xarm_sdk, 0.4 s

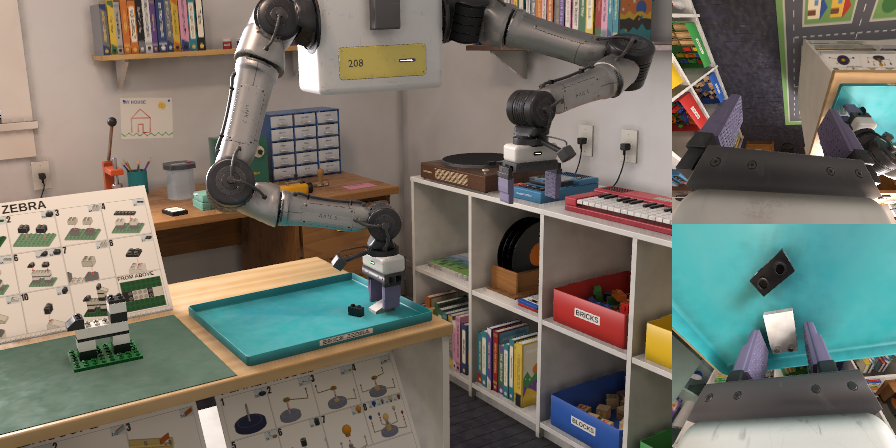R 251 -76 809, 0 0 -100, -99 -16 0, 46. L 393 192 1039, 0 0 -100, 0 -100 0, 94. Base. Camera 1779 -664 1379, -93 29 -24, 31 95 -4
right.set_servo_cartesian([251.0, -75.9, 809.0, -180.0, -0.2, -80.7])
right.set_gripper_position(417)
left.set_servo_cartesian([392.8, 191.7, 1039.4, -180.0, 0.0, 0.0])
left.set_gripper_position(850)
base.move(0.0, 0.0, 0.0)

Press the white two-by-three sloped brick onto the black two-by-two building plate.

right.set_servo_cartesian([251.2, -75.9, 801.9, -179.9, -0.1, -80.8])
